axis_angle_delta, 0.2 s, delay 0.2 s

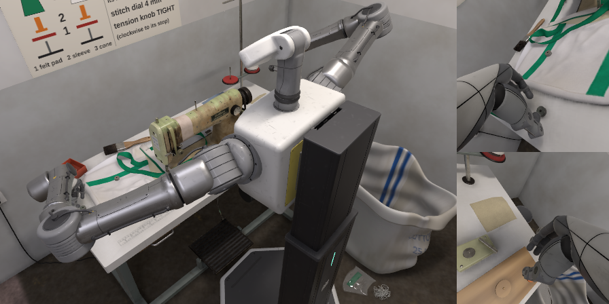R 389 -525 901, -5 15 -99, 36 -92 -16, 32, tips 15 26 134, 26 75 136, 7 75 136, -11 43 72. L 644 437 798, 0 0 -100, -69 73 0, 17, tips 16 -27 122, 18 -74 123, 7 -47 80, -11 -43 71. Base. Camera -370 647 1776, 53 -53 -66, -73 -68 -4

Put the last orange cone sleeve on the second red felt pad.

right position: -6.6 -2.2 -5.8; rotation: -0.83 -0.22 -0.52 10.6; gripper: 3.2; thumb: 0.0 0.0 0.0; index: 0.0 0.0 0.0; middle: 0.0 0.0 0.0; ring: 0.0 0.0 0.0
left position: 0.0 0.0 0.0; gripper: 1.7; thumb: 0.0 0.0 0.0; middle: 0.0 0.0 -0.1; ring: 0.0 0.0 0.0
base: 0.0 0.0 0.0
